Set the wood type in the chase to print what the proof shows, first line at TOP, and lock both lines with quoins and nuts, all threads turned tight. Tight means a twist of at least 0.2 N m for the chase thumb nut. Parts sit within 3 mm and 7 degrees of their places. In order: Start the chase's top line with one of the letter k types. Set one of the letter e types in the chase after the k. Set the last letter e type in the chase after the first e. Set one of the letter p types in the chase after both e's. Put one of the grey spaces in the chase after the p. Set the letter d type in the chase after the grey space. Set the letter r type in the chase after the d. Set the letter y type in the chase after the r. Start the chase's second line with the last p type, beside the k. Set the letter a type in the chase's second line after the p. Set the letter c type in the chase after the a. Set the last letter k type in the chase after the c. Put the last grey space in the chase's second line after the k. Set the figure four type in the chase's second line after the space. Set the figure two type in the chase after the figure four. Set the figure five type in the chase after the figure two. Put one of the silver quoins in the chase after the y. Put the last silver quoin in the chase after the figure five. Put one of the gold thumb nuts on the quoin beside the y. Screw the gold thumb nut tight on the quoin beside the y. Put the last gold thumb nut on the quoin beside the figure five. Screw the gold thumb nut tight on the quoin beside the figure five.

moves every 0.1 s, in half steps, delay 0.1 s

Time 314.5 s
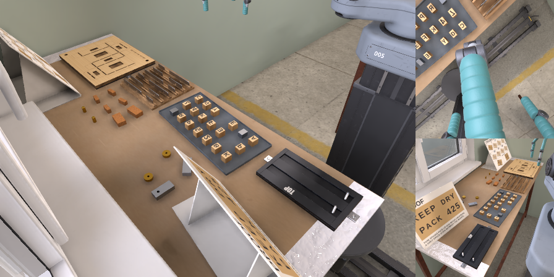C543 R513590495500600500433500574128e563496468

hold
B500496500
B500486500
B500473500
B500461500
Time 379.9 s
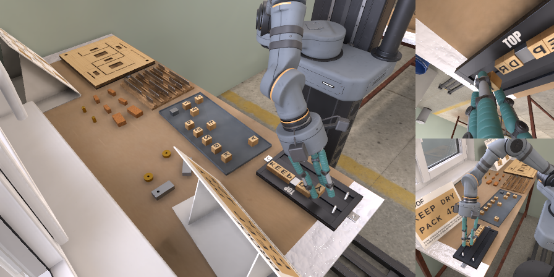C543 R567655363541588474446546571031e542550427

R498508501500500500500
hold
hold
R499506503500498500500
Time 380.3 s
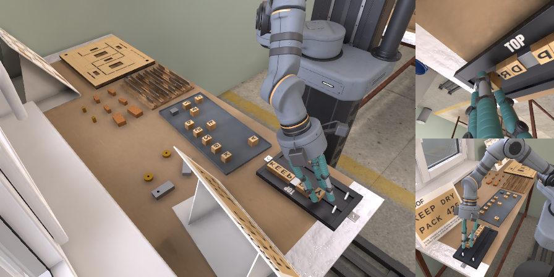C543 R567657363541588474446546571031e542552425

R497510503501496502500
R497510503e499512503
R498508501e500512506
R498504501498500501500e500502500
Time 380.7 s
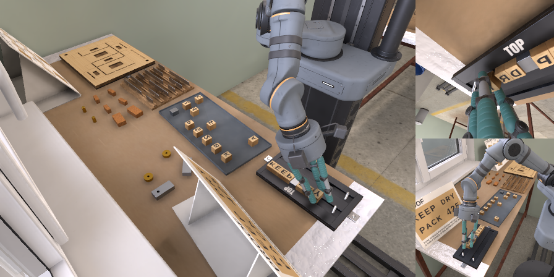C543 R566659363540588475445545570031e542553425

R497502499495500504500e503494503
R500504500490500512500
R501504504483500519500
R498506507488500513500
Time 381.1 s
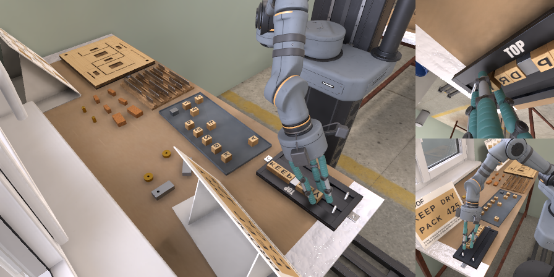C543 R566660364533589468441546566031e546552429

R496506508
R497506503
R499504503500500500510
R499502503500500500508
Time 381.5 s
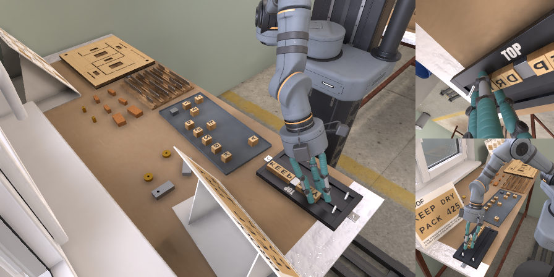C543 R566661365532589466440546565031e546552431

hold
hold
R497498503
R490476508
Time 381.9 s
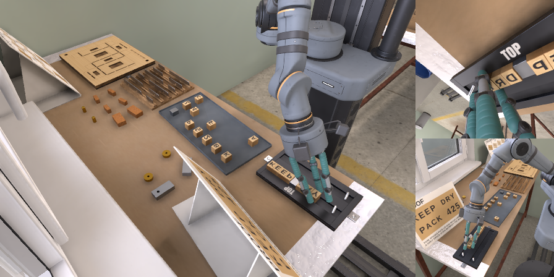C543 R566661365532589466440546565039e546552431

R479454518
R456460542500502500500
R432478563500502500503
R422492573500502500500
